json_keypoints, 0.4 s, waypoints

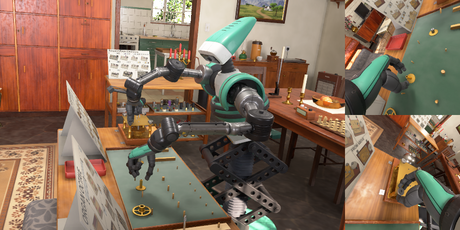R 563 44 113, -1 -1 -100, -8 -100 1, 22, tips 15 27 125, 24 64 125, 6 64 125, -10 42 56, -22 42 51. L 528 505 63, 0 0 -100, -81 58 0, 30, tips 15 -24 124, 24 -69 125, 6 -69 125, -10 -40 66, -22 -39 60. Base. Camera 603 1579 595, -15 -95 -27, -99 13 8
{"right": {"points": [564.2, 44.7, 233.4, 565.2, 64.9, 113.2, 561.8, 23.4, 113.5], "thumb": [14.8, 27.0, 124.5], "index": [24.1, 63.8, 125.1], "middle": [6.3, 63.6, 124.9], "ring": [-9.7, 41.8, 56.2], "little": [-21.9, 42.0, 50.8]}, "left": {"points": [528.1, 505.1, 182.9, 507.7, 519.2, 62.9, 548.2, 490.4, 63.0], "thumb": [14.6, -24.4, 124.2], "index": [23.7, -69.1, 125.3], "middle": [6.2, -69.0, 124.9], "ring": [-9.6, -40.3, 66.1], "little": [-21.7, -39.3, 59.5]}, "base": [0.0, 0.0, 0.000]}

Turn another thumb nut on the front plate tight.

{"right": {"points": [564.8, 44.6, 234.1, 547.9, 63.1, 114.1, 579.8, 25.3, 114.0], "thumb": [14.6, 23.3, 124.5], "index": [24.2, 68.4, 125.1], "middle": [6.3, 68.5, 124.9], "ring": [-9.7, 40.5, 62.0], "little": [-21.5, 39.8, 55.4]}, "left": {"points": [527.6, 504.4, 183.8, 507.8, 518.7, 63.8, 547.5, 489.9, 63.8], "thumb": [14.9, -24.7, 124.3], "index": [23.2, -69.1, 125.5], "middle": [6.2, -68.2, 124.7], "ring": [-9.6, -40.3, 65.8], "little": [-21.6, -39.3, 59.6]}, "base": [0.1, -0.3, 0.000]}
